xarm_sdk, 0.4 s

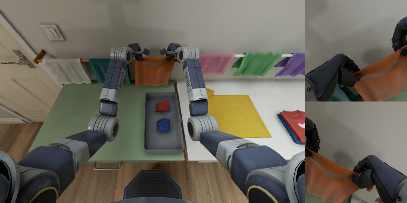R 746 -93 1096, 36 21 -91, 93 1 37, 4, tips 16 38 123, 21 57 125, 4 59 125, -12 60 121, -28 56 109. L 745 75 1097, 37 -21 -90, -93 -1 -38, 3, tips 15 -38 123, 21 -56 125, 4 -57 125, -12 -59 121, -27 -56 109. Base. Head 0 55. Camera 108 0 1559, 57 0 -82, 0 -100 0
right.set_servo_cartesian([745.8, -92.6, 1095.5, 157.6, -11.3, 95.1])
right.set_gripper_position(39)
right.move_thumb(15.7, 38.2, 123.1)
right.move_index(20.6, 56.8, 124.6)
right.move_middle(4.0, 58.5, 125.0)
right.move_ring(-12.1, 60.5, 121.3)
right.move_little(-27.6, 55.7, 109.4)
left.set_servo_cartesian([744.7, 75.3, 1096.6, -157.3, -11.4, -94.3])
left.set_gripper_position(27)
left.move_thumb(15.3, -38.0, 123.3)
left.move_index(20.7, -55.5, 125.3)
left.move_middle(4.2, -56.7, 124.6)
left.move_ring(-12.1, -59.5, 121.4)
left.move_little(-27.4, -55.9, 109.4)
base.move(0.0, 0.0, 0.0)
head.move(0.0, 55.0)

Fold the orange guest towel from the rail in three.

right.set_servo_cartesian([744.9, -92.7, 1098.5, 157.6, -11.3, 95.1])
right.set_gripper_position(0)
right.move_thumb(16.3, 44.7, 120.9)
right.move_index(20.4, 52.6, 123.3)
right.move_middle(4.5, 57.0, 123.9)
right.move_ring(-12.7, 59.6, 120.9)
right.move_little(-27.5, 55.4, 109.4)
left.set_servo_cartesian([743.8, 75.3, 1099.5, -157.3, -11.4, -94.3])
left.set_gripper_position(0)
left.move_thumb(15.8, -44.9, 121.0)
left.move_index(20.5, -51.2, 123.8)
left.move_middle(4.3, -55.4, 124.2)
left.move_ring(-12.3, -58.8, 121.7)
left.move_little(-27.4, -55.6, 109.4)
base.move(-0.2, 0.0, 0.0)
